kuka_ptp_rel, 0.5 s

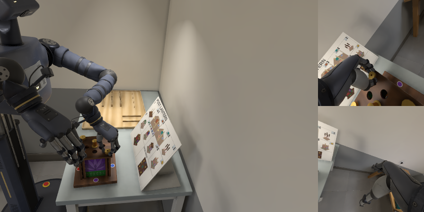R joints 95 95 -62 126 82 -90 45, 399 -421 417, 0 0 -100, 97 -26 0, 96, tips 15 -12 123, 21 106 124, 4 106 125, -13 107 122, -28 104 102. L joints 72 -1 -90 98 35 -88 83, 454 -152 172, 0 0 -100, -97 26 0, 19, tips 16 -30 124, 23 -63 125, 6 -64 125, -10 -41 65, -21 -39 59. Torso joints 762. Base. Camera 614 -836 817, 5 87 -50, 99 1 11

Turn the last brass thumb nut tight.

R: PTP_REL {A1 -0.12, A2 0.24, A3 -0.17, A4 0.00, A5 -0.04, A6 0.34, A7 -0.13}
L: PTP_REL {A1 6.19, A2 8.95, A3 -3.42, A4 -3.91, A5 29.50, A6 34.73, A7 -58.01}
L: GRIP(1.4)
L: SET_thumb({thumb_x -1.6, thumb_y -5.4, thumb_z -1.8})
L: SET_index({index_x -0.9, index_y 4.3, index_z -1.2})
L: SET_middle({middle_x -0.7, middle_y 4.6, middle_z -0.6})
L: SET_ring({ring_x 0.1, ring_y 0.1, ring_z -3.9})
L: SET_little({little_x 0.3, little_y 0.0, little_z -2.5})
SET_torso({t1 0.9})
